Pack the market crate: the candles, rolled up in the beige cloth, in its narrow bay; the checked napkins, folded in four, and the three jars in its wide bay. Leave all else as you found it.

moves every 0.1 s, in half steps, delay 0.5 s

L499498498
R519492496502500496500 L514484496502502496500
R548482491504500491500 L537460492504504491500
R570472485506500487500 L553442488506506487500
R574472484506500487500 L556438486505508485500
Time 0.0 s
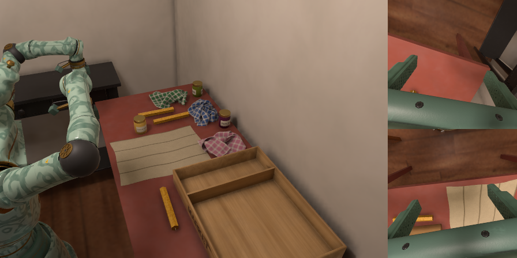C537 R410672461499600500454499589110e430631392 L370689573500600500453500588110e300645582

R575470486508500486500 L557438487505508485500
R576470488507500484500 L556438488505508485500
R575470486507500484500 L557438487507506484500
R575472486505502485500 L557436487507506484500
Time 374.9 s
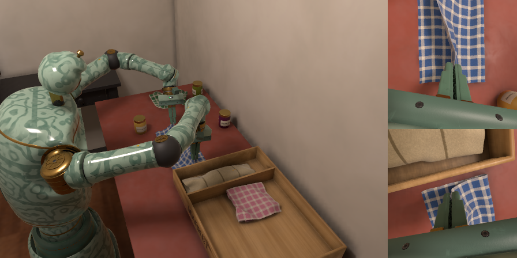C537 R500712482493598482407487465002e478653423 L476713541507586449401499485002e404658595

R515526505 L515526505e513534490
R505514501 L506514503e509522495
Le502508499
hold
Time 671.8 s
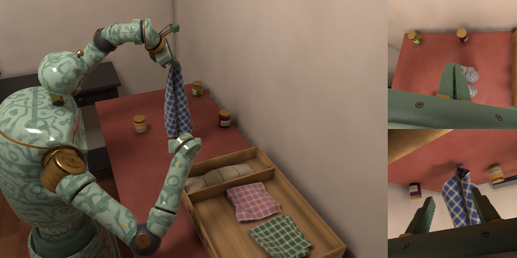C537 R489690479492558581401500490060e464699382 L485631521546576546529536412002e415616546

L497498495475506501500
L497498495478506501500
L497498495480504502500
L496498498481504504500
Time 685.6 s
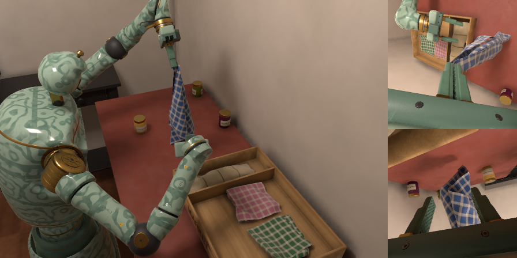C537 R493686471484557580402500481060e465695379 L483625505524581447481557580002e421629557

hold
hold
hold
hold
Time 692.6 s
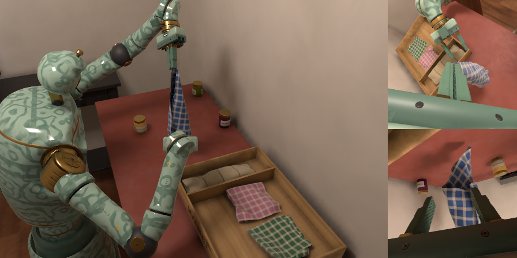C537 R488684474500557582400499500060e462697378 L481626504507573432432553550002e426635555

R487494505500510500500
R489494504500510500500
R489492504500510500500
R489492504500510500500
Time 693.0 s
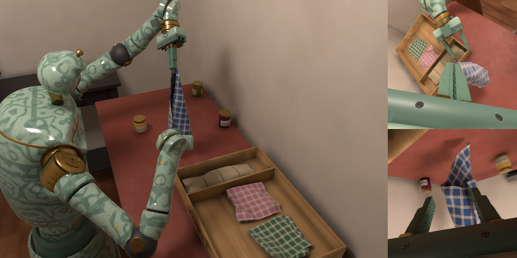C537 R486682475506557582400500508060e462697378 L481626504506573432432553550002e426635555

R489492504500512500500
R489494504500510500500
R492496502502506499500 L500500500498498501500
L500500500499496503500
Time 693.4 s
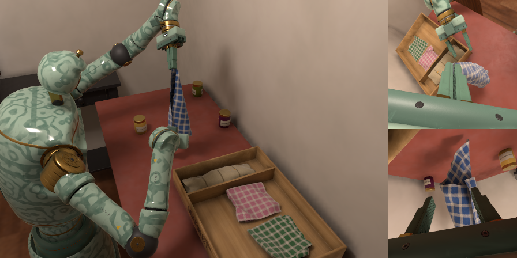C537 R483681476513557581401500516060e463696378 L481626504507573432432553550002e426635555

R499498498500500500500 L501498502499494503500
L502498503500492504500
L500498504499490505500
L500498504499488505500
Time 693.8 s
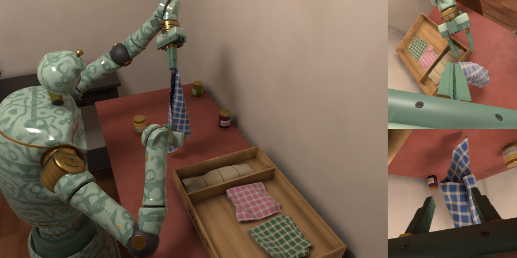C537 R481680477518557580402500522060e463696379 L481626504507573432432553550002e426635555

L503498505500486507500
L503498505498486508500
L505498504498484508500
L504500507498482508500
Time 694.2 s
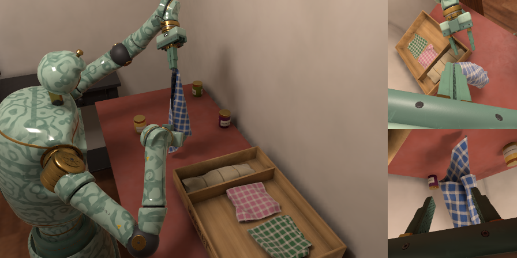C537 R481680477518557580403500522060e463696378 L482626504508573432428551547002e426635555

R498500501 L504498507498482508500
L504498507496482509500
L503498505499484510500
L503500505498484508500
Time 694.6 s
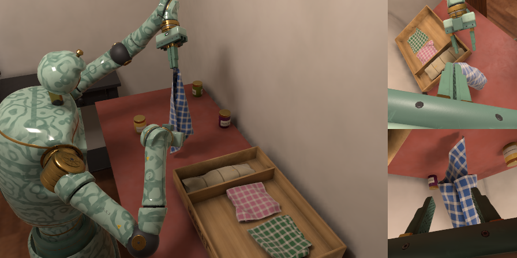C537 R481680477518557580403500522060e463696378 L483626505511572432420547537002e425635557

L503498505498486508500
L503498505497488506500
L502498503499490505500
L502500503500492504500
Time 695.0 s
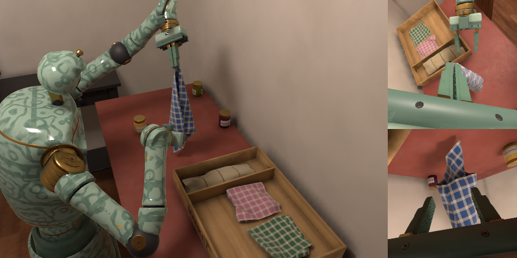C537 R481680477518557580403500522060e463696379 L484626507515572432414543527002e424635559

L501498502499494503500
L500498500499494503500
hold
L498498501498498501500
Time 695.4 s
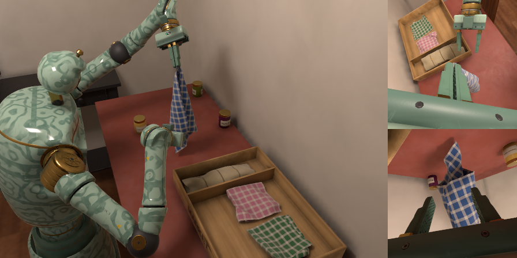C537 R481680477518557580403500522060e463696379 L485626508517572433409538517002e424635560

hold
L498500501500498500500
hold
hold
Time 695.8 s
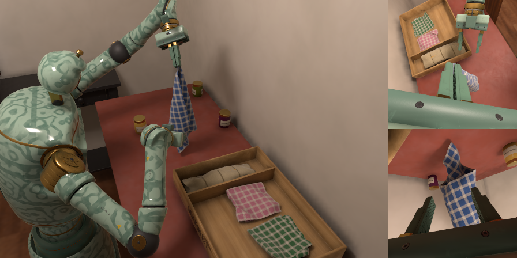C537 R481680477518557580403500522060e463696379 L485626508518572433408536514002e423634560

hold
hold
hold
hold
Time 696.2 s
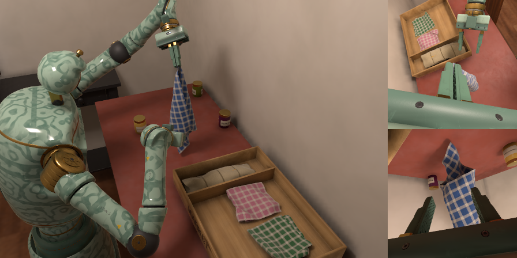C537 R481680477518557580403500522060e463696379 L485626508519572433408536513002e423635561

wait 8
R503498498500496500500
R508498498500492500500
R511500498500488500500
R510500501500488500500
R510500501500488500500
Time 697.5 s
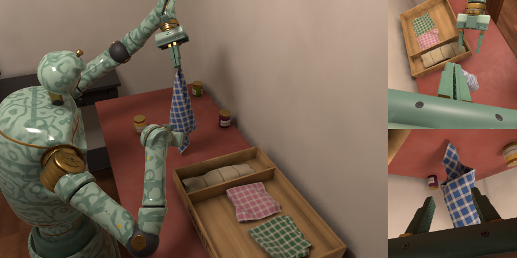C537 R481680477518557580403500522060e463696379 L485626508519572433408536513002e423635561

R509498499500488500500
R509498499500488500500
R509500499500490500500
R511500498500490500500
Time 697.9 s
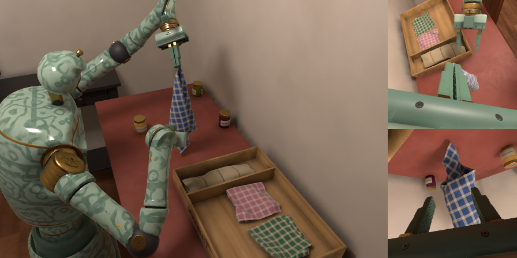C537 R483680477512557581401500515060e464696379 L485626508519572433408536513002e423635561

R511500498499488498500
R508498498499488498500
R508498498500490500500
R509498499500490500500
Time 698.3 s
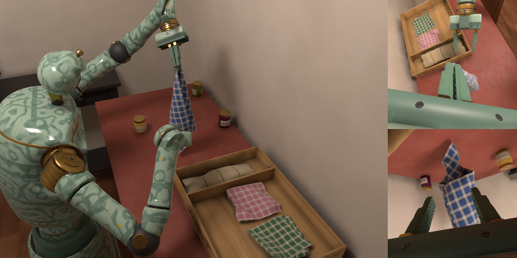C537 R486680477505557582400499507060e464696380 L485626508519572433408536513002e423635561

R511500498500488500500
R511500498500488500500
R511500498500490500500 L500498500500502500500
R509498499500490500500
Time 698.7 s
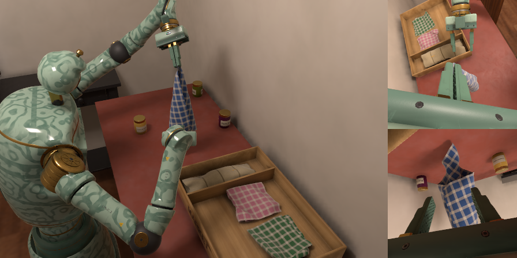C537 R488680476499557582400500499060e465695381 L485626508519572433408536513002e423635561

R509498499500488500500 L497498499
R508500498500488500500
R511500498500490500500
R510498497500490500500
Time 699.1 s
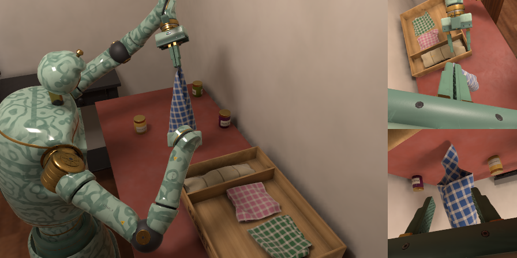C537 R490680476492557582400500491060e466694382 L485626509519572433408536513002e423635561

R508498498500490500500
R504500500 L498500501499500498500
R502498499500498500500 L498500501498502497500
R500498500 L498498501500504496500
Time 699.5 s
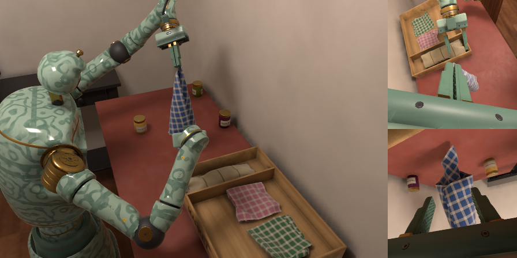C537 R492680476486557581401500483060e467693383 L485626509518572433408536514002e423635560

L498498501500506496500
L498500501500506493500
L497502502499506491500
L498500504498508489500
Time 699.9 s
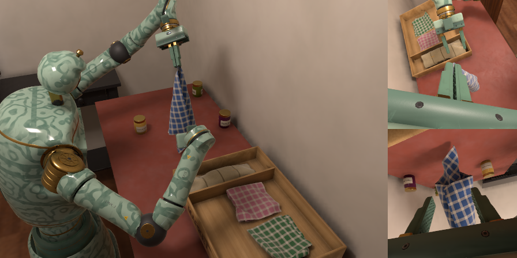C537 R494680476482557580402500478060e469692385 L485627509519572433408537514002e423635561

L498500504498510489500
L497500502498510489500e507516505
L497500502499510491500
L497500502499508491500
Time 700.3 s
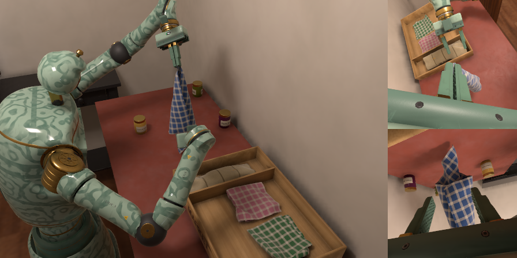C537 R494680476482557580402500478060e469692385 L485627509519571432411542518002e424636562

L497498502499508491500
L497500502498506492500
L498500501499506494500
L498500501499504494500
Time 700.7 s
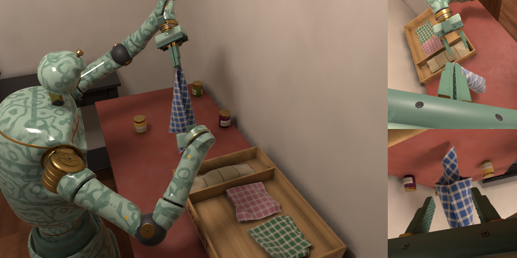C537 R494680476482557580402500478060e469692385 L485627510519569430416548524002e424639563

L497500499500504496500
L497500502
L498498501501502497500
hold
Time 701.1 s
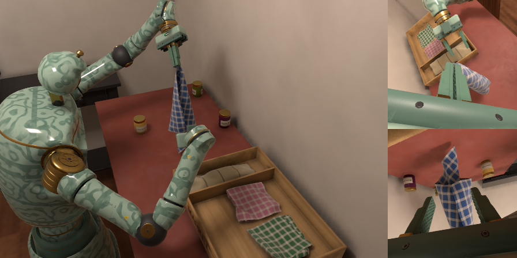C537 R494680476482557580402500478060e469692385 L485627510520567428419553527002e425641564

hold
hold
hold
hold
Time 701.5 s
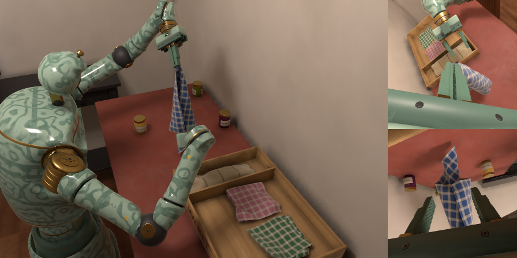C537 R494680476482557580402500478060e469692385 L485627510520566428421555529002e425642565

R499498498
hold
hold
hold
hold
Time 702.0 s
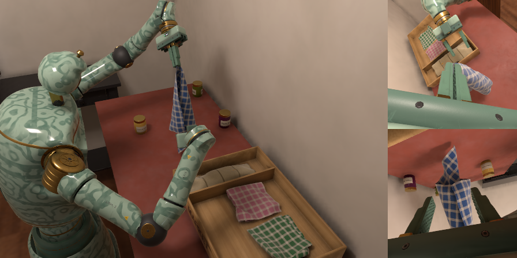C537 R494680476482557580402500478060e469692385 L485627510520566428422555529002e425642565

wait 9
R503500505500488500500
R507502512498476501500
R510502517498470501500
R512502516499470498500 L498500501
R511500515500472500500
R510500513500472500500
R511502515500472500500
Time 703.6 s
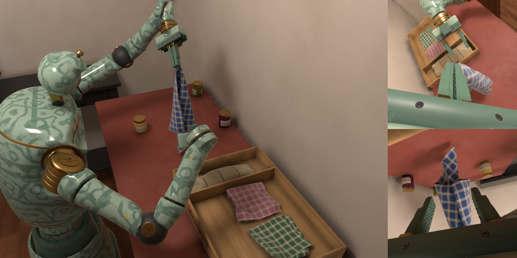C537 R495680477475557578405500470060e471690388 L485627510520566428422555529002e425642565

R511502515499470498500
R509502516499472498500
R508500514500474500500
R505500509500484500500
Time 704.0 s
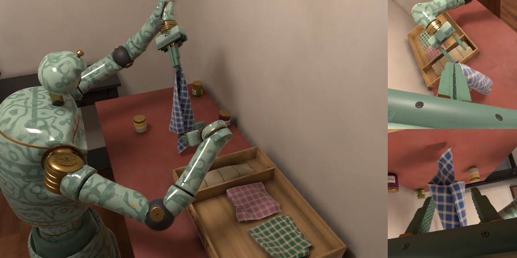C537 R498681480459557571413500451060e475685396 L485627510520566428422555529002e425642565

hold
R500498500
hold
hold
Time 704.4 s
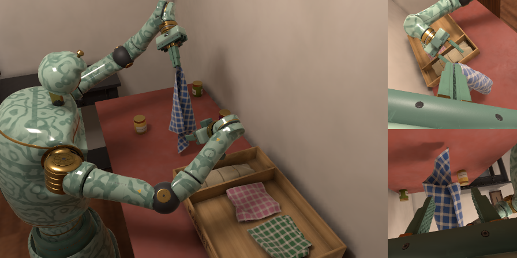C537 R500681483446557562425500434060e479678405 L485627510520566428422555529002e425642565

hold
hold
R494506510500490500492
R490512522500478500500
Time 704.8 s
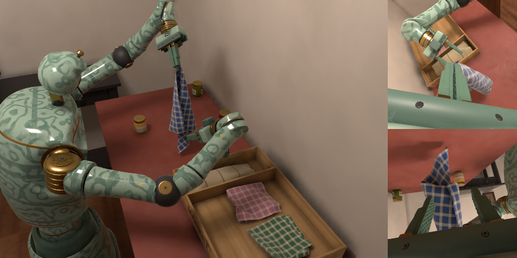C537 R500681483444557560427500432060e479676407 L485627510520566428422555529002e425642565

R489514532500474500492
R489514532500474500492
R487514529500474500492
R487514529500474500492
R486512524500480500492
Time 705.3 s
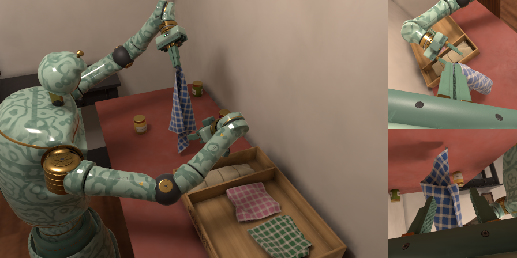C537 R500683486440557556432500427052e480675411 L485627510520566428422555529002e425642565

R485510518499486498492
R485510511499488498493
R484508512500486500500
R485510514500488500500
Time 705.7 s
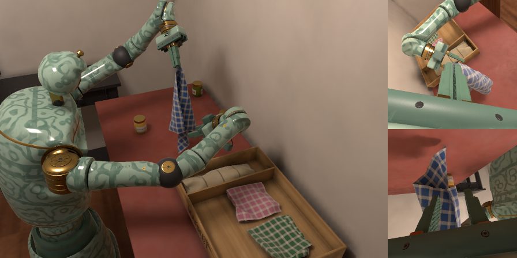C537 R497686492430557544447500415036e480670424 L485627510520566428422555529002e425642565

R486510515500488500500
R491506508
hold
hold
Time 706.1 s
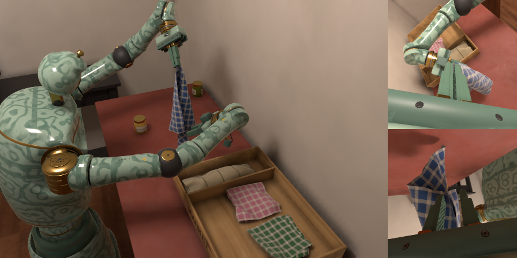C537 R495688495427557537454500411024e480668428 L485627510520566428422555529002e425642565

hold
hold
hold
hold
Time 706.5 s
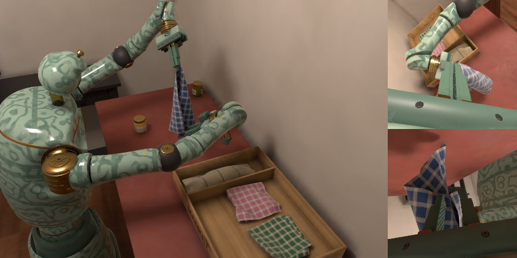C537 R493690498425557532461500408024e479667434 L485627510520566428422555529002e425642565

hold
R492502502
R484504505
R481506507
R481504507
R479504508
R479502508
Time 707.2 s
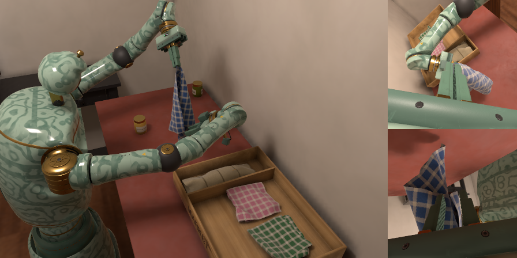C537 R493690497425557533460500408024e479668433 L485627510520566428422555529002e425642565

R482502508
R483500507
R489500504
hold
